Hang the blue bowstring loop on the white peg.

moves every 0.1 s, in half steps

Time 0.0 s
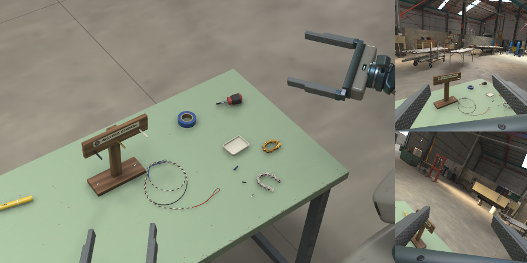C546 R567755562408507539535468588128e667824548 L468800465503507600598479499128e485824320

R503498497 L501498499
R503502497 L501500499
R503510497e499512499 L501508499e499510501
R503522500e499524499 L503520497e499522501
R503536500e499538501 L504536499e499538501
R503548500e500552500 L504548499e499550501
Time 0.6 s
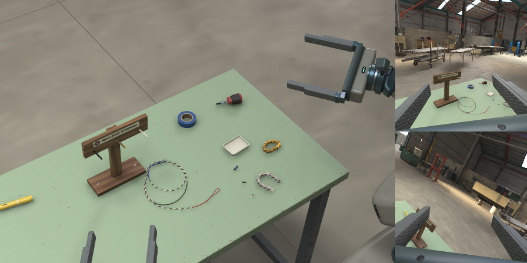C546 R567757562408507539535468588128e667827548 L468803465503507600598478499128e485826320

R501560499e502564496 L503562500e501560501
R503566497e502570493 L501566499e504564502
R503564497e502568493 L501564499e501562501
R503562497e502564496 L503560497e501560501
R501556499e500558500 L503556497e499556501
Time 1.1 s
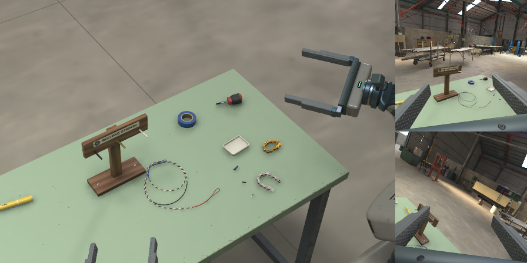C546 R567769562408507539535468588128e668839547 L468815465503507600598479499128e486838320

R501556499e500558500 L501556499e499556501
R503554500e499556501 L501554499e496554501
R503556500e500560500 L501556499e497556503
R504556499e499558501 L501554499e496556501
R503558497e499560501 L503556500e497558503
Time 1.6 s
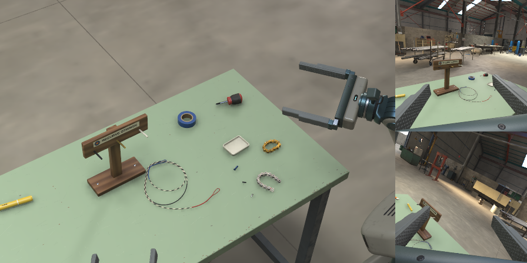C546 R567780562408507539535468588128e668850547 L468826465503507600598479499128e486849320

R503558497e499560499 L503558500e497560503
R501556499e497558500 L503556500e499558501
R501556499e499558499 L503556497e499556501
R503554500e499558501 L503554497e497556500
R503556500e499560501 L503556497e497558500
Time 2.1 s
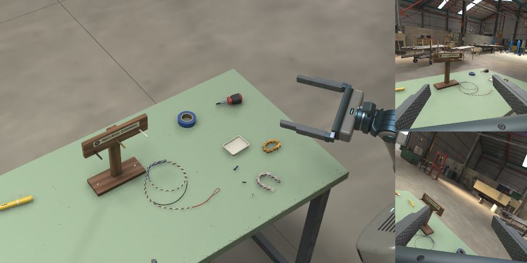C546 R567791562408507539535468588128e668861547 L468837465503507600598478499128e486860320

R503558500e500562500 L501558499e497560503
R501556499e499560501 L501556499e497558503
R503558497e500560500 L501556499e499558501
R503554497e499556501 L501554499e496556501
R503546497e496550507 L501546499e493552501
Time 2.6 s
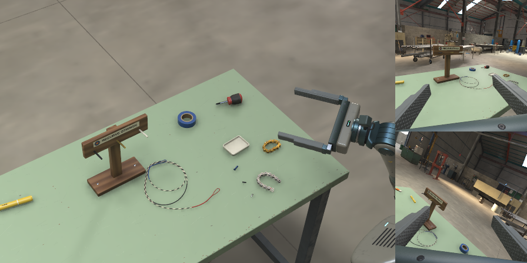C546 R567802562408507539535468588128e668872547 L468848465503507600598478499128e486871320

R501534499e494538508 L501534499e491540503
R501520499
hold
hold
hold
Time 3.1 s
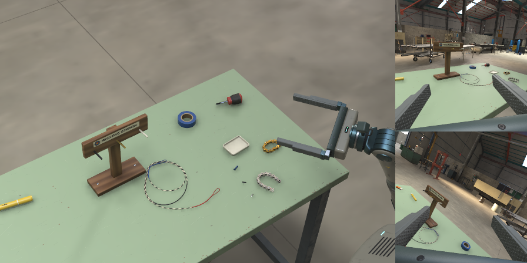C546 R567807562408507539535468588128e667876548 L468852465503507600598478499128e485876320

hold
hold
R491508503492496500500
R480516508482494498500
R466526513468490498500
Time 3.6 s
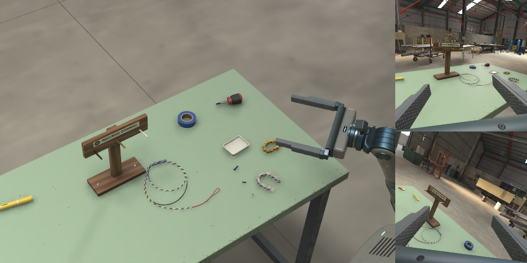C546 R565808562408510537533472590128e666877548 L468852465503507600598478499128e485876320

R456534517458488496500 L503500500
R451540518451486494500
R448540518449486493500
R448540518448488494500
R450540517448488494500
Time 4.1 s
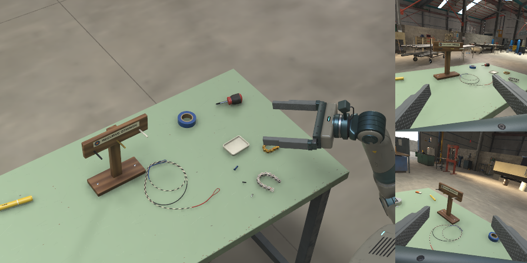C546 R556816566406523524524501597128e659876549 L468852465503507600598478499128e485876320

R451540518446490493500
R453538517446492493500
R453536517446494493500
R453536517446496493496
R454536516446498493500
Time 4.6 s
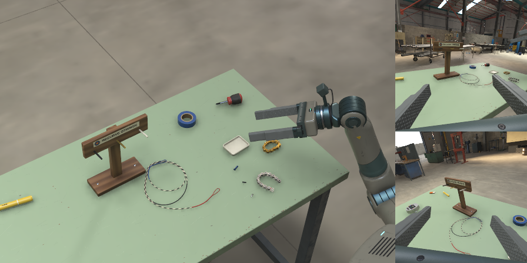C546 R546823570406533508520534592124e650875550 L468852465503507600598478499128e485876320

R456534517446498493495
R457534516446500493500e446498498
R457534516446502493494
R457534516445504491500
R457532516447504490492
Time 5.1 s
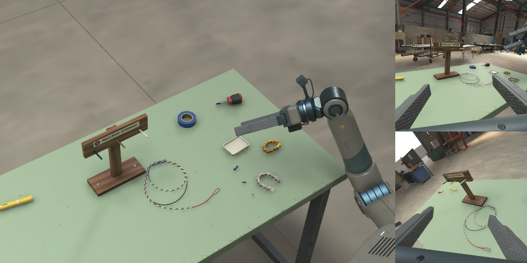C546 R537830573408539496523563574104e640874550 L468852465503507600598478499128e485876320

R457532516447504490500
R457532516448506491491
R457532516448508491500
R459530514448510488490
R460530516448510488500
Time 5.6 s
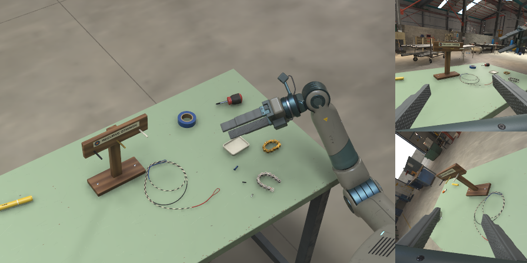C546 R528836576410541485530583547086e632873550 L468852465503507600598478499128e485876320

R460532516448512488490e453492494
R460532516449514487500e454494491
R460532516449514487490
R460530516449516487500
R460532516451516486491
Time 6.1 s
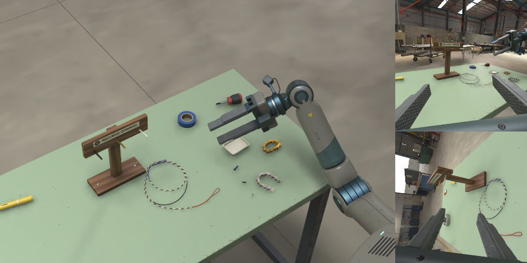C546 R520843579412542478540590514056e624871549 L468852465503507600598478499128e485876320

R458532517451518486500
R460532519452520484491
R458532517452520484500
R461532517452522484492
R461534517454524483500
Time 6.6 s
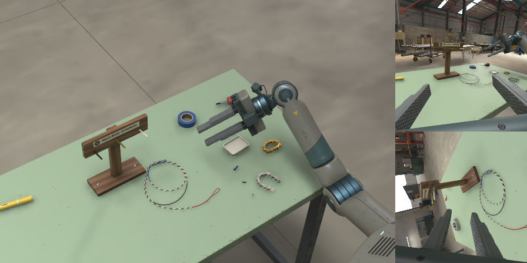C546 R512849583414544475549585480040e617869548 L468853465503507600598478499128e485876320

R461534517454524483493
R461534517455526482500
R463534516455526482495e459486492
R463534516457528480500
R463536516458530482497
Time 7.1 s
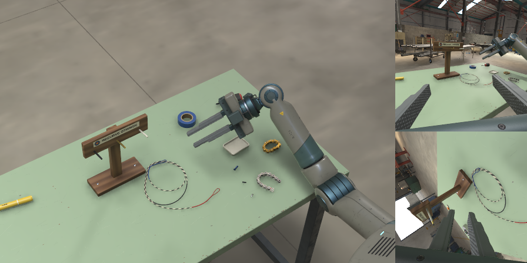C546 R504856586415547476552567448025e610866546 L468853465503507600598478499128e485876320

R464536517460532480500
R466536516460532480500
R466536516461532479500
R466536516462534480500
R467538515464536479500
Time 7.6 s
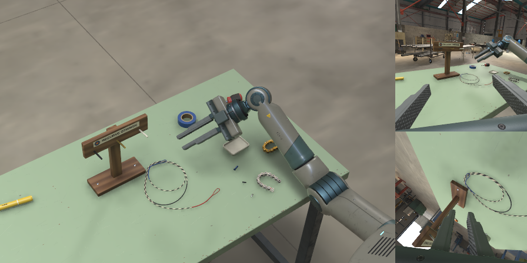C546 R497863589417552480546544423025e605864545 L468852465503507600598478499128e485876320

R470538515465538480500
R471538513465538480500
R471538513467540482500
R473540512468540481500
R474540510469542482500
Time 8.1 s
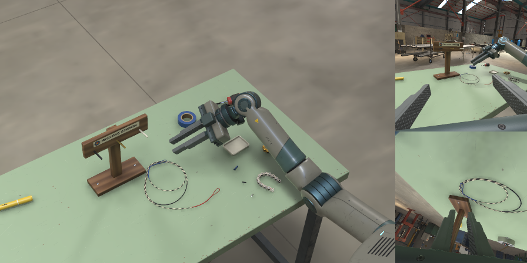C546 R491871592420559488528519406025e600863543 L468853465503507600598478499128e485876320

R477538508471542481500
R480538508472542482500
R483538508478536485500e472500482
R486538505483528488500e475502482
R491528503490518493500
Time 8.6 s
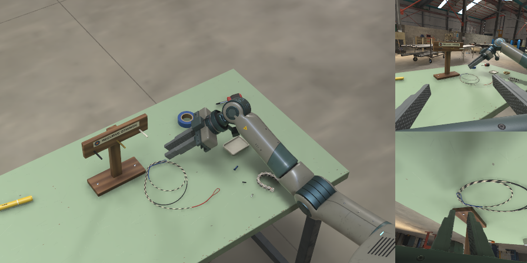C546 R487879593425566497506502400025e595863540 L468853465503507600598478499128e485876320

hold
R500504500
hold
hold
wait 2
R504496499
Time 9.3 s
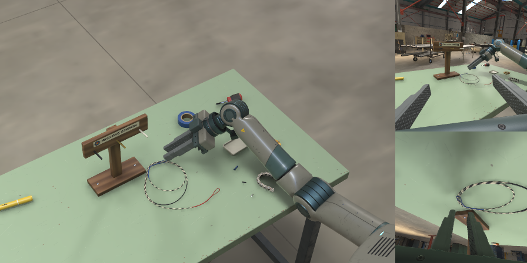C546 R486881594426567498503500400025e594863539 L468853465503507600598478499128e485876320

R506494497
hold
hold
hold
hold
R494508503
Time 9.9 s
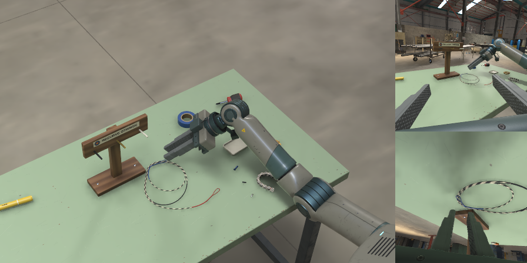C546 R486880593426567498503500400025e594864539 L468853465503507600598478499128e485876320

R484518507
R477530511
R474536510
R480538511
R486536508
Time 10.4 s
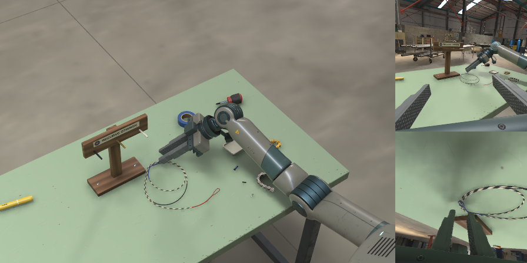C546 R482886595426567498503500400025e591861538 L468853465503507600598478499128e485876320

R493530504
R497526500
R500522500499502501500
R501518499
hold
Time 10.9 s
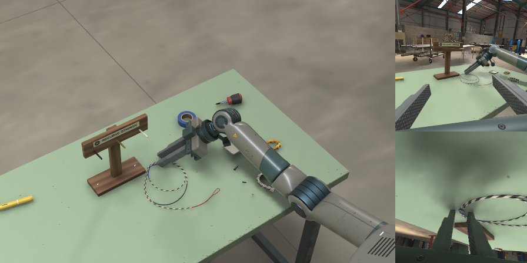C546 R481891596425566498503500400025e590861538 L468852465503507600598478499128e485876320

R503508497500500500500
hold
hold
R507502499
R510496499499500499483
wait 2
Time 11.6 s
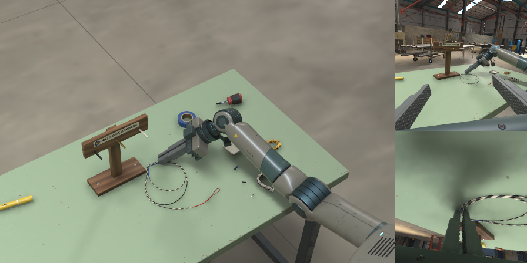C546 R481890596425566498503500400005e591862538 L467853465503507600598478499128e485876320

hold
R506496497
R509490495
R513486491
R520484481
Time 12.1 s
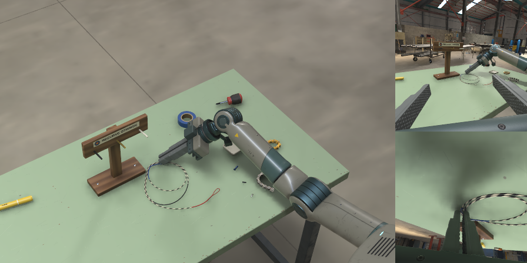C546 R482890595426567498502499400006e592862538 L468853465503507600598478499128e485876320

R531488471
R536496466
R539504466
R532508470
R522508479500500500518
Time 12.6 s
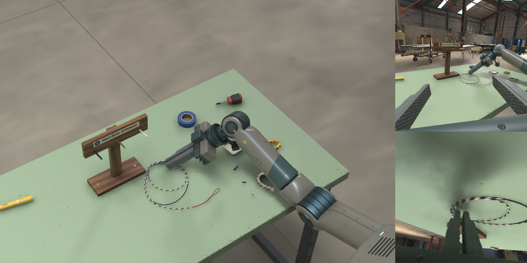C546 R488889590426567498502500400006e598872537 L468852465503507600598478499128e485876320

R513504488
hold
hold
R504500499
hold
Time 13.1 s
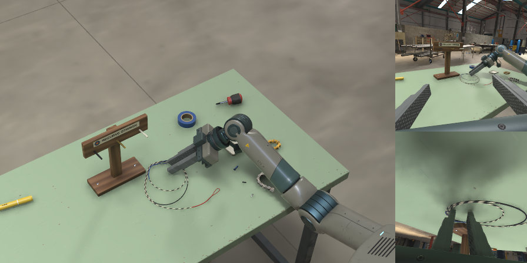C546 R489890588426567498502500400024e599874536 L468853465503507600598478499128e485876320

hold
hold
R501486501
R500472506
R494458514
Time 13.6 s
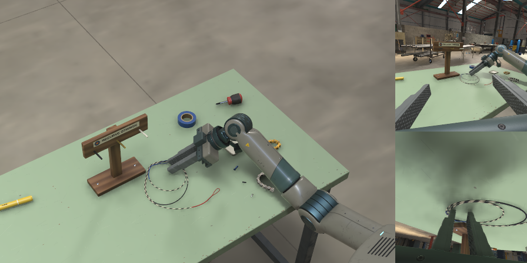C546 R489889589426567498502500400024e599874537 L468852465503507600598478499128e485876320

R491452522
R488458528
R489468527
R494480520
R497488511
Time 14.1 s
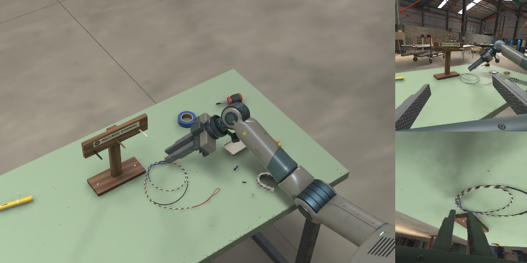C546 R487882593426567498502500400024e596865539 L468853465503507600598478499128e485876320

hold
hold
hold
hold
R489502497500500500489
R476508495
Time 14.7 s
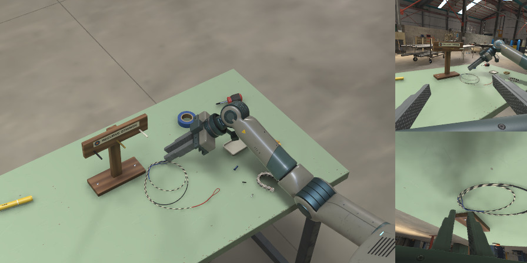C546 R486882594426567498502500400022e595864539 L468852465503507600598478499128e485876320

R462514492
R456520492
R456522492
R463524493501500501500
R475522494
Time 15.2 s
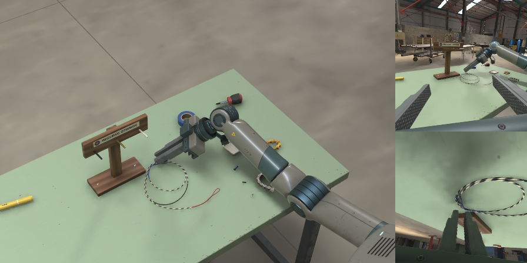C546 R478886593426567498503499400013e589860537 L468853465503507600598478499128e485876320

R486522497
R496520498
R499514499
R501508499
hold
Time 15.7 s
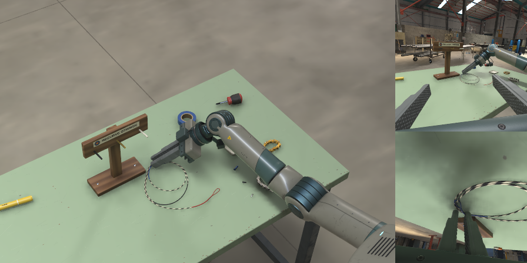C546 R476890592425567498502500400013e588860536 L468852465503507600598478499128e485876320

hold
hold
hold
hold
R503500497500500500487
hold
